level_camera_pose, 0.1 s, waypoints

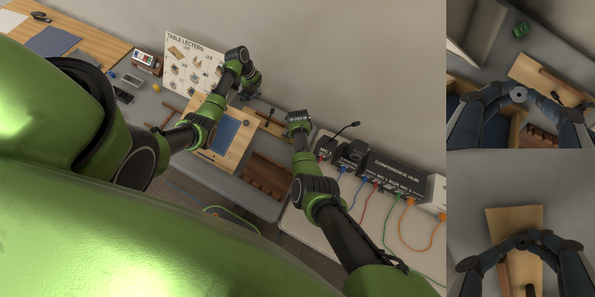R 336 879 485, 0 100 1, -50 0 -87, 16, tips 0 -16 143, 12 18 146, -12 16 146. L 123 753 615, 0 100 0, 100 0 -9, 16, tips 0 17 144, 12 -15 146, -12 -17 146. Base. Camera 1652, 0 91 41, 100 0 0
R584720371500600501450500413016t500500500i500500500m500500500 L531688404500600500600500491016t500500500i500500500m500500500 B500500500

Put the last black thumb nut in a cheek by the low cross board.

R584717371500600500450500413001t500532481i500470486m500473487 L531688404500600500600500491000t500478490i500521491m500521492
